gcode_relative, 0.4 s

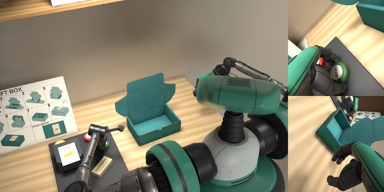R 530 -276 1004, 34 0 -94, 0 100 0, 36, tips 15 21 125, 23 72 125, 6 73 125, -10 40 66, -22 39 60. L 549 273 889, 2 0 -100, -98 22 -2, 49, tips 15 -15 124, 24 -78 125, 7 -79 125, -10 -40 60, -21 -40 55. Base. Camera -410 470 1912, 72 -32 -61, -43 -90 -4

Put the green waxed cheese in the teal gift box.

T1 G91 G1 X0.0 Y0.0 Z0.0 A0.0 B0.0 C0.0 S36.7
T2 G91 G1 X-1.2 Y-4.5 Z31.3 A0.0 B0.1 C-0.8 S33.8
T2 M100 (thumb) -0.2 -1.2 0.0
T2 M100 (ring) 0.1 -0.5 -1.4
T2 M100 (little) -0.2 -0.7 -1.1
